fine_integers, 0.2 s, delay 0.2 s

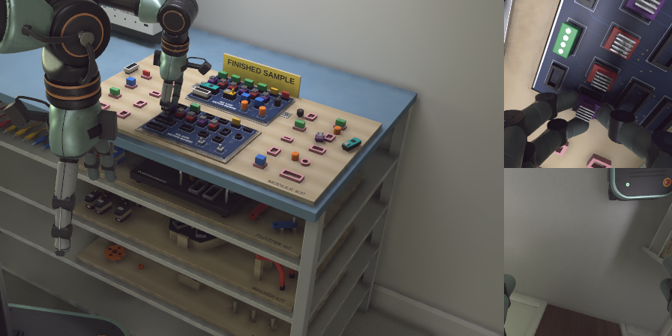R 328 -369 1069, 0 0 -100, 0 100 0, 126, tips 0 -75 146, 12 74 147, -12 74 147. L 269 334 828, -12 11 -99, 0 -99 -11, 9, tips 0 15 145, 12 -16 147, -12 -6 144. Base. Camera 586 -1018 1584, -7 83 -55, 99 13 6
32771,-36930,106895,-1,-31396,-28,12610,0,-7489,14559,1152,7363,14674,-1151,7363,14674,26887,33382,82756,-30232,-160,1886,911,0,1503,14508,1151,-1619,14705,-1151,-616,14378,0,0,0

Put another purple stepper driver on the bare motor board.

32773,-36945,106893,1,-31404,-13,12610,0,-7487,14560,1151,7360,14675,-1152,7360,14675,26825,33440,82478,-30031,115,1674,45,0,1248,14494,1151,-777,14404,-1152,-917,14493,-2,-5,-1
